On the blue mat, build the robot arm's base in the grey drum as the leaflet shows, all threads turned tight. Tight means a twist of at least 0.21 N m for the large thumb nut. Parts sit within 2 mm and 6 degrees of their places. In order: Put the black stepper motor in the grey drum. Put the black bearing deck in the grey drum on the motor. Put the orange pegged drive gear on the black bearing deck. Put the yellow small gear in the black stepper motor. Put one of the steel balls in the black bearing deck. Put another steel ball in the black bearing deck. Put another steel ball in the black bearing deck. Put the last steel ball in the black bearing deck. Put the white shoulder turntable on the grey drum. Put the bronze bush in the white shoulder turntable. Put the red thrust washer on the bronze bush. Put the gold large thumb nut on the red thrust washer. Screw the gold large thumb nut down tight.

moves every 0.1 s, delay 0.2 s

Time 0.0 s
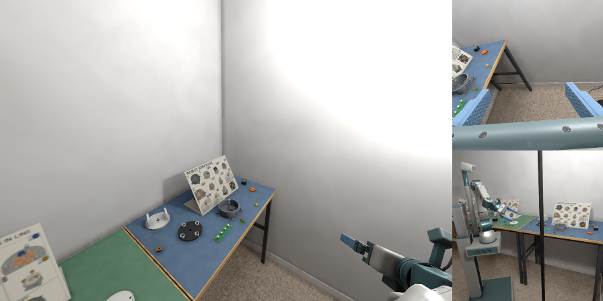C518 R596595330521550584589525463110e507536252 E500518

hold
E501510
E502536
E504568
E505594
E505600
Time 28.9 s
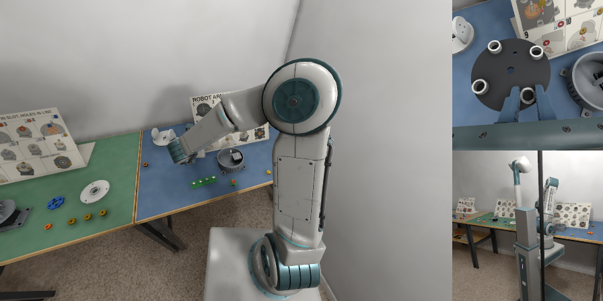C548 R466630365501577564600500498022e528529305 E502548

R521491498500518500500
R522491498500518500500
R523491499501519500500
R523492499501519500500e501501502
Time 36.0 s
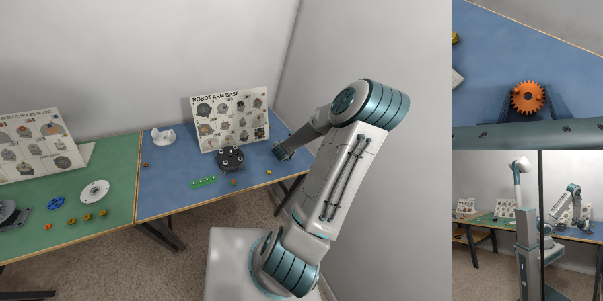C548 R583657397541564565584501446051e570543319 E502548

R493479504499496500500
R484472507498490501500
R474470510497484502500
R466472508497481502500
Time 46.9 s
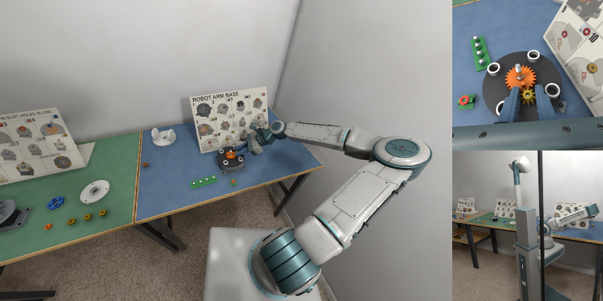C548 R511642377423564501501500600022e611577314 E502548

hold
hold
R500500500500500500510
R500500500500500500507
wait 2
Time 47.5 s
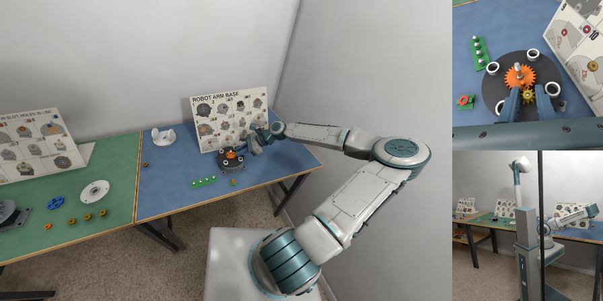C548 R511643377423564501501500600026e611577314 E502548

hold
hold
R500487499
R497474497e498487492
R489465492e496482491
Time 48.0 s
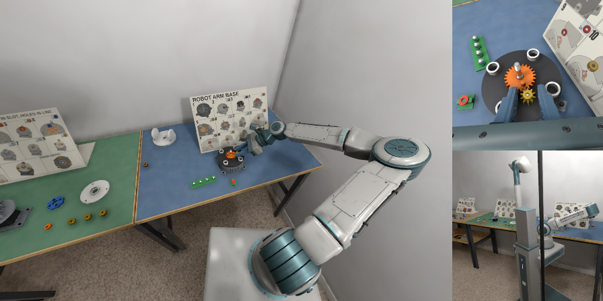C548 R511643377423564501501500600029e611577314 E502548

R480464487500500501500
R469473481
R462485478500501501500
R458497477500502501500
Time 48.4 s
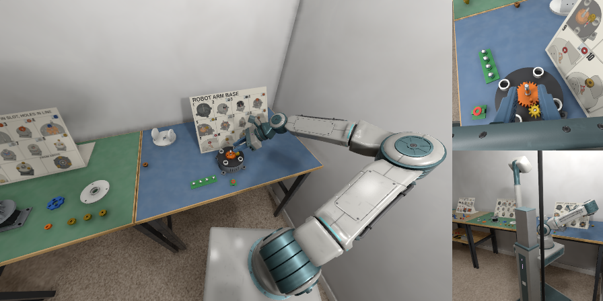C548 R507630373423564501501500600029e609570310 E502548

R458506477501502501497
R459513477e480491516
R461518477500502500500e478492518
R463521476
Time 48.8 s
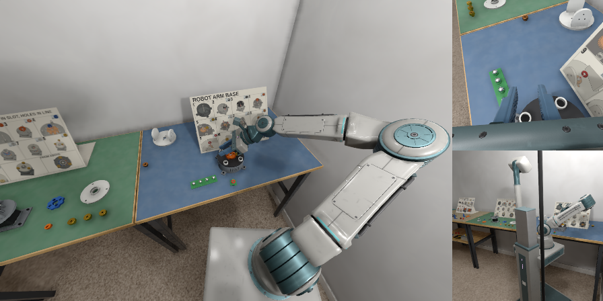C548 R490628364422563503503500600026e602562312 E502548

R465522475500502500500
R467523473500503499500
R471524471500503499500
R479520472500502499500
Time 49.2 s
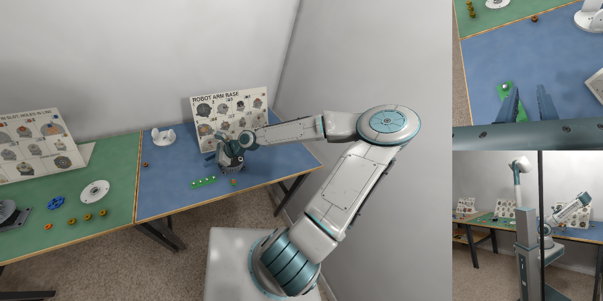C548 R474637353422563504506500600026e591558321 E502548

R488515477500502499500
R495507486
R499502495
hold
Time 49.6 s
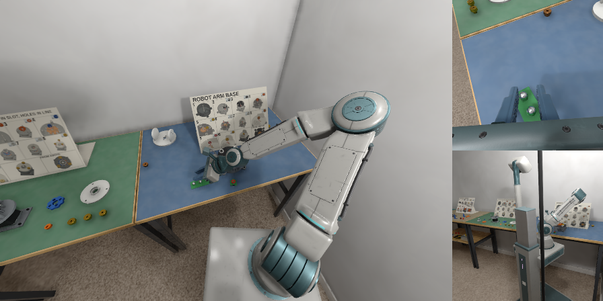C548 R464645342423564507510500600026e577553326 E502548

hold
R494513500
R489525499501500500500
R489526500
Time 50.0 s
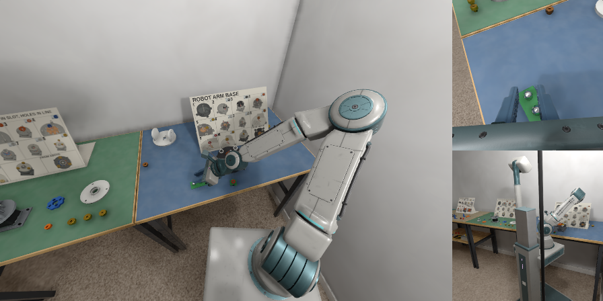C548 R464646341424564508510500599026e576553326 E502548

R492518500
R497509500
R499503500
hold
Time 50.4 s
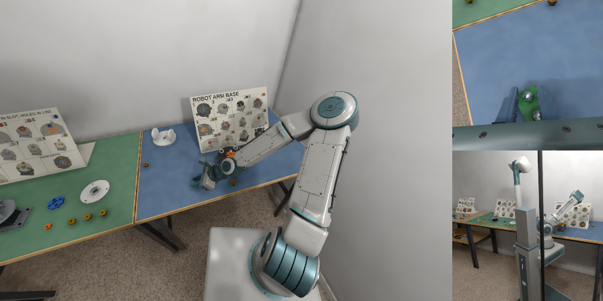C548 R460655341423564508510499599026e570558335 E502548

hold
R500500500500500500486
hold
hold
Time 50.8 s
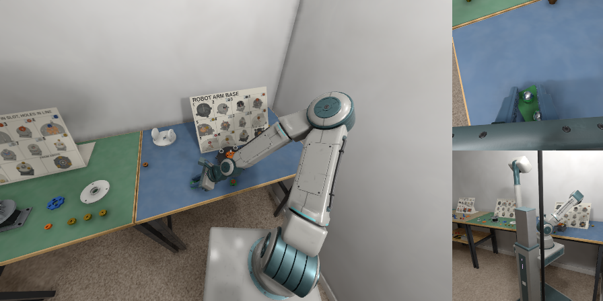C548 R460656341423564508510499599026e569559336 E502548

hold
R500498500
R500491500
R500482501
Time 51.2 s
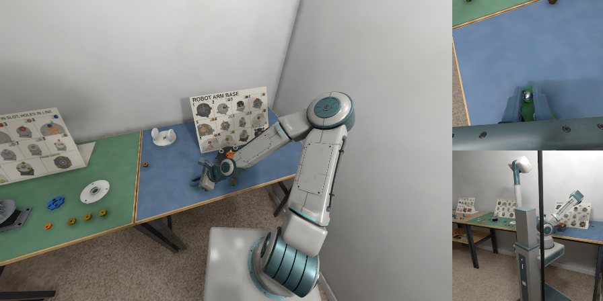C548 R460656341423564508510499599015e569559336 E502548

R501477508500506500500
R502475517500512500500
R506477525500516501500
R511480530500517501500
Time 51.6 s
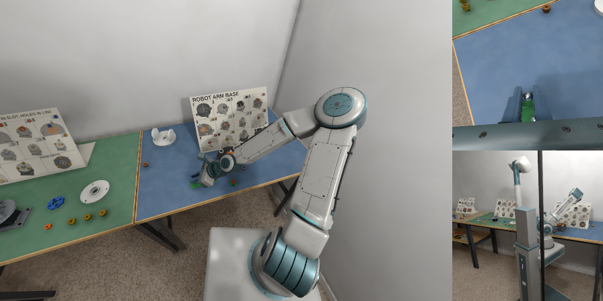C548 R460648343424564513516499599015e570554331 E502548

R516483534500518501500e496479477
R518484534500518501500e494480477
R521486534501519500500e495483479
R524488535500519500500e494484481
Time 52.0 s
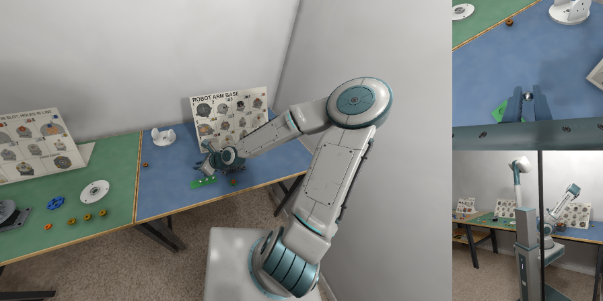C548 R465640356429563531540500592015e568544321 E502548

R527490535500518500500e493486483
R530492535500518500500e492487485
R534495533500518500500
R537500529500518499500
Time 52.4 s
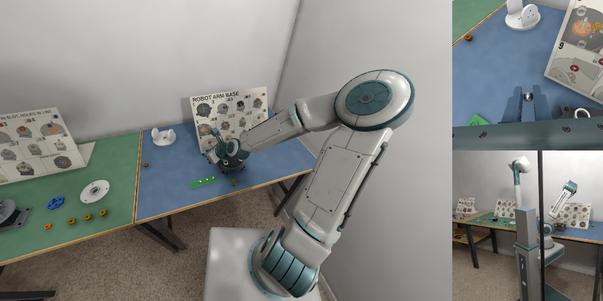C548 R476635371440563549564500577015e566537313 E502548

R533507519500515499500
R525513508500510499500
R514516503499506500500
R504515501
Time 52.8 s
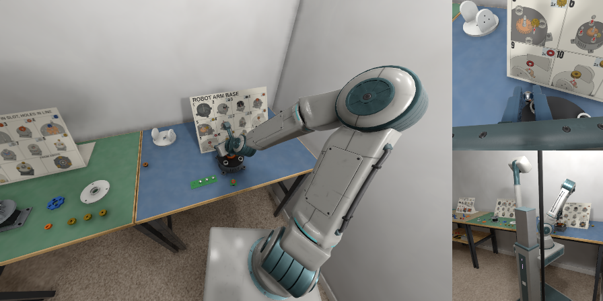C548 R490636381453563562580500560015e564534309 E502548

R500510500
hold
hold
hold
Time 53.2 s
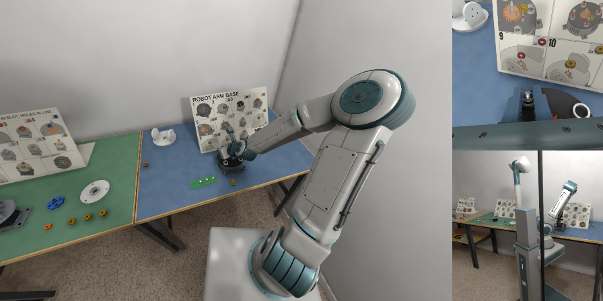C548 R492642382455564563582501558015e565537313 E502548

R500500500500500499509
hold
hold
hold
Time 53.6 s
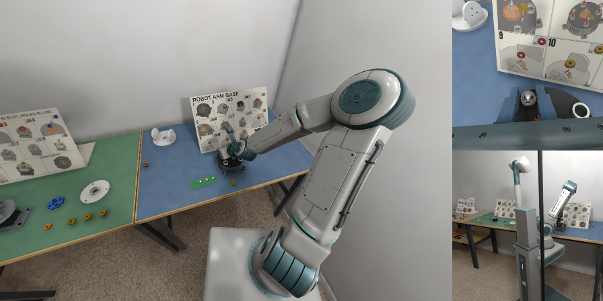C548 R492641382456564563582500558024e565537313 E502548

R499489498500501501500
R497479496501504501500
R493484491501510500500
R489495486500516500500
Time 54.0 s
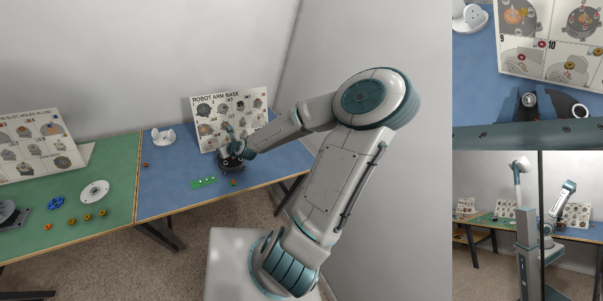C548 R492639381456564564583500556024e564536311 E502548

R488501484500519500500
R489501482500519500500
R490502480500519500500
R490503479499519499503
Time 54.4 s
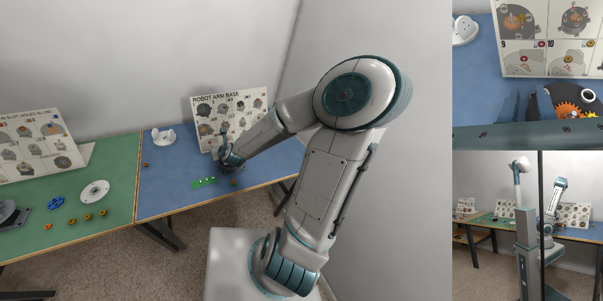C548 R488636375472563572593500536024e550529305 E502548

R490504478498519499500
R491505477498519500500
R492507475498519500500
R493508474497519500500
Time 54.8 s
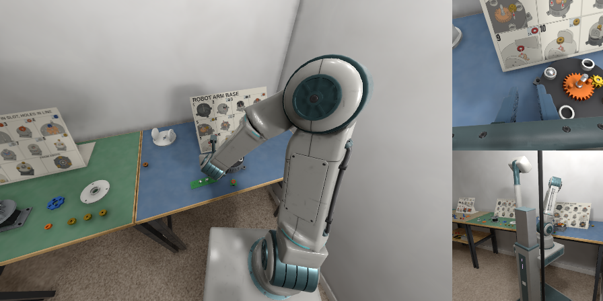C548 R484637366493564576600500509027e537528304 E502548

R495509472496519500500
R498511471496519500500
R504514472495519500500
R508516475495517501500
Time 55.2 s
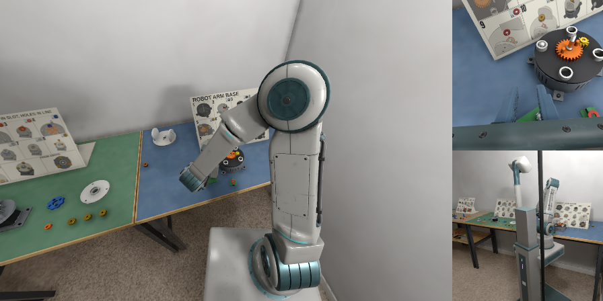C548 R481641355514567573598501481027e527531308 E502548

R506510485497511501500
R502504494
hold
hold
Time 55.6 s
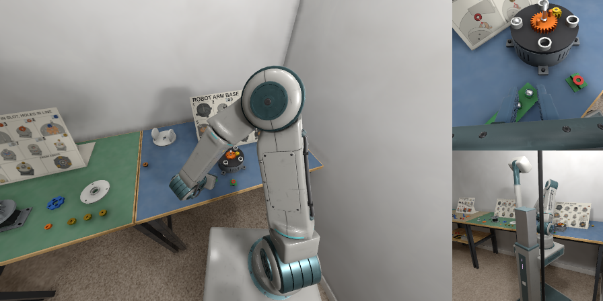C548 R484646346527571565592500461027e521534313 E502548

R503513506
R505525511e495518525
R505526511e495519526
R503518507
